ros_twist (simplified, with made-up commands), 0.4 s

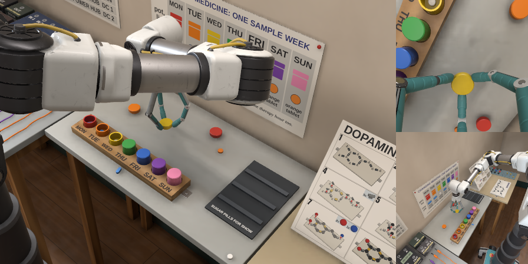R 503 -136 873, 1 0 -100, 99 -17 1, 32, tips 0 -21 198, 20 12 198, -19 11 198. Base. Camera -352 -718 1805, 64 36 -68, 51 -86 2

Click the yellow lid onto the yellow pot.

twist: {linear: {x: -0.150, y: 0.171, z: -0.003}, angular: {x: 0.00, y: 0.00, z: 0.00}}
gripper: {position: 0.017}
thumb: {thumb_x: 0.000, thumb_y: 0.000, thumb_z: 0.000}
index: {index_x: 0.000, index_y: 0.000, index_z: 0.000}
middle: {middle_x: 0.000, middle_y: 0.000, middle_z: 0.000}
cmd_vel: {linear: {x: 0.000, y: 0.000}, angular: {z: 0.000}}
